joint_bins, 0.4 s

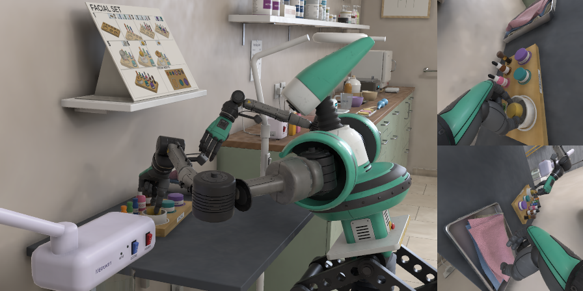R joints 101 66 -64 88 -72 81 95, 604 -322 907, 44 -11 -89, -11 98 -18, 36, tips 15 21 124, 21 72 125, 4 73 125, -12 72 122, -27 75 109. L joints 98 61 -73 113 78 -63 1, 574 165 846, 13 12 -98, -66 75 0, 18, tips 16 -22 124, 15 -66 125, 6 -44 67, -10 -41 59, -21 -41 53. Torso joints 112. Base. Camera -240 1652 1343, 38 -91 -18, -92 -39 2

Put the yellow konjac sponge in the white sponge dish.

128 128 128 128 128 128 128 98 128 128 128 128 128 128 128 128 128 128 128 128 128 128 128 128 128 128 128 128 128 128 51 128 133 129 127 123 129 128 128 128 128 128 128 128 128 128 128 128 128 128
